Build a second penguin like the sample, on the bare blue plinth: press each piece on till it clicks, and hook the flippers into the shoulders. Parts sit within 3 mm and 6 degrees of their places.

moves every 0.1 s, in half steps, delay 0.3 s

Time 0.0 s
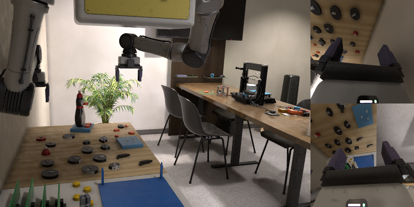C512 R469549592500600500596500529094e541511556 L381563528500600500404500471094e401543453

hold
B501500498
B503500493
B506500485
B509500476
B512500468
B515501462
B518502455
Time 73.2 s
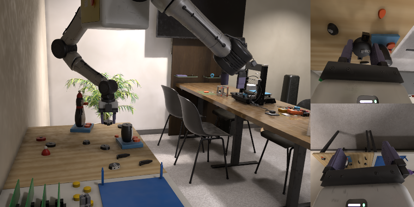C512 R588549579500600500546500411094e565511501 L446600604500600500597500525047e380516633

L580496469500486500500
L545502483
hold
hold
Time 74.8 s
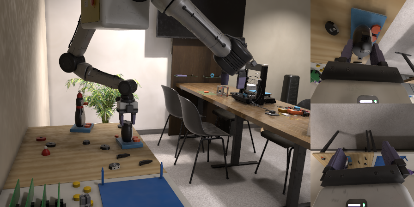C512 R588549579500600500546500411094e565511501 L467603596500600500593500538047e394531621

L498526501
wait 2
L500514500500500500500
L500502500500500500510
L500500500
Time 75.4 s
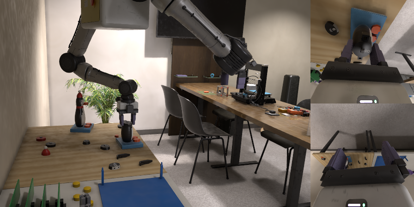C512 R588549579500600500546500411094e565511501 L468603596500600500593500538047e395531621

hold
hold
hold
hold
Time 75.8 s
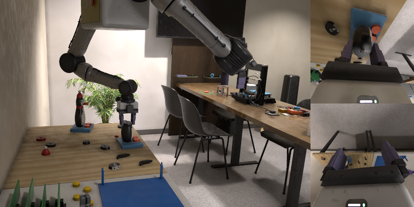C512 R588549579500600500546500411094e565511501 L468603596500600500593500538047e394531621

L500496500
L498472499500498500500
L488448493500494500500
L455446473500484500500e448474478
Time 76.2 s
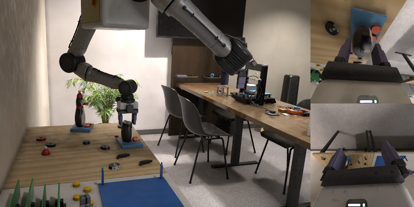C512 R588549579500600500546500411094e565511501 L468603596500600500593500538057e394531621

L422468452500476500500
L410516440500472500500
L421564450500472500500
L441598461500472500500
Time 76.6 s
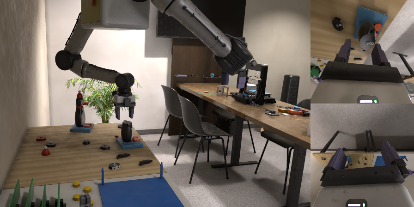C512 R588549579500600500546500411094e565511501 L459594591500600500588500547057e385526618

L456608471500474500500
L469596478500478500500
L477574486500482500500
L488542493500490500500
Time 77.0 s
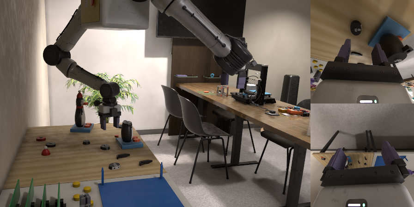C512 R588549579500600500546500411094e565511501 L446611582500600500577500563057e379524607

hold
hold
hold
L499516502
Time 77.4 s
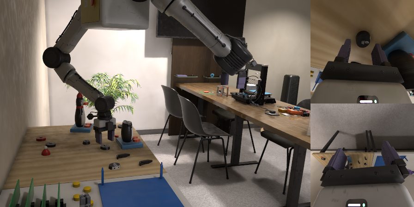C512 R588549579500600500546500411094e565511501 L443621580500600500572500570057e381526602

L499532502
L501536502
L502530499
L502520499
